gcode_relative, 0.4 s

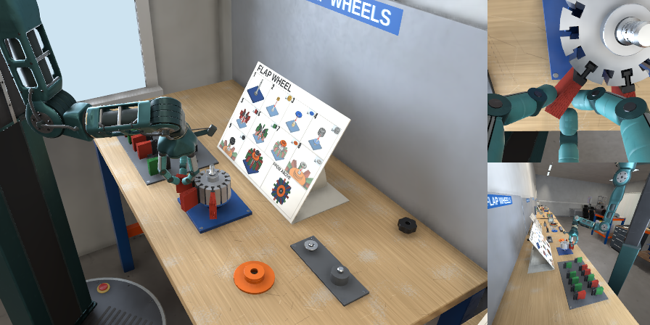R 341 143 90, -2 5 -100, 31 -95 -6, 15, tips 0 -22 153, 11 6 151, -11 6 151. Base. Camera 833 -650 765, -31 77 -56, 93 37 0

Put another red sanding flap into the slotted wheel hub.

G91 G1 X-3.9 Y5.8 Z15.7 A0.0 B0.0 C0.7 S32.8
M100 (thumb) 0.0 -8.7 -0.7
M100 (index) 11.2 6.5 0.5
M100 (middle) -9.6 5.4 0.6
